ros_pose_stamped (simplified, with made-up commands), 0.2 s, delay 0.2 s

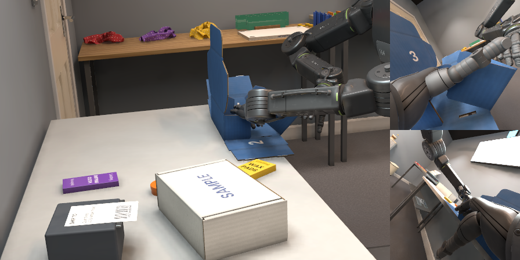R 359 41 806, 39 49 -78, 48 61 63, 81, tips 13 -10 103, 18 88 105, 3 90 105, -10 90 102, -24 88 85. L 524 72 820, -21 -48 -85, -24 87 -43, 39, tips 102 -1 26, 18 -52 106, 3 -52 105, -15 -122 82, -32 -104 71. Base. Camera 830 1513 1270, -9 -95 -29, -99 11 -7
right_pose: {position: {x: 0.3586, y: 0.0405, z: 0.8062}, orientation: {x: 0.309, y: 0.891, z: 0.314, w: 0.109}}
right_gripper: {position: 0.0806}
right_thumb: {thumb_x: 0.0131, thumb_y: -0.0102, thumb_z: 0.1034}
right_index: {index_x: 0.0176, index_y: 0.0877, index_z: 0.1047}
right_middle: {middle_x: 0.0031, middle_y: 0.0899, middle_z: 0.1051}
right_ring: {ring_x: -0.0103, ring_y: 0.0901, ring_z: 0.1021}
right_little: {little_x: -0.0236, little_y: 0.0878, little_z: 0.0854}
left_pose: {position: {x: 0.5237, y: 0.0725, z: 0.8201}, orientation: {x: 0.091, y: -0.958, z: 0.236, w: 0.134}}
left_gripper: {position: 0.0389}
left_thumb: {thumb_x: 0.1024, thumb_y: -0.0007, thumb_z: 0.0265}
left_index: {index_x: 0.0175, index_y: -0.0522, index_z: 0.1056}
left_middle: {middle_x: 0.0031, middle_y: -0.0522, middle_z: 0.1054}
left_ring: {ring_x: -0.0148, ring_y: -0.1218, ring_z: 0.0816}
left_little: {little_x: -0.0320, little_y: -0.1038, little_z: 0.0710}
base: {forward: 0.0000, left: 0.0000, turn_left: 0.000}

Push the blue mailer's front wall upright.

right_pose: {position: {x: 0.3879, y: 0.0411, z: 0.8172}, orientation: {x: 0.314, y: 0.907, z: 0.264, w: 0.090}}
right_thumb: {thumb_x: 0.0131, thumb_y: -0.0103, thumb_z: 0.1034}
right_index: {index_x: 0.0176, index_y: 0.0897, index_z: 0.1045}
right_middle: {middle_x: 0.0031, middle_y: 0.0900, middle_z: 0.1051}
right_ring: {ring_x: -0.0108, ring_y: 0.0901, ring_z: 0.1016}
left_pose: {position: {x: 0.5233, y: 0.0721, z: 0.8116}, orientation: {x: 0.094, y: -0.953, z: 0.242, w: 0.155}}
left_gripper: {position: 0.0387}
left_thumb: {thumb_x: 0.1025, thumb_y: -0.0005, thumb_z: 0.0270}
left_index: {index_x: 0.0175, index_y: -0.0526, index_z: 0.1056}
left_middle: {middle_x: 0.0031, middle_y: -0.0519, middle_z: 0.1054}
left_ring: {ring_x: -0.0146, ring_y: -0.1214, ring_z: 0.0818}
left_little: {little_x: -0.0328, little_y: -0.1040, little_z: 0.0704}
base: {forward: 0.0002, left: 0.0000, turn_left: 0.000}
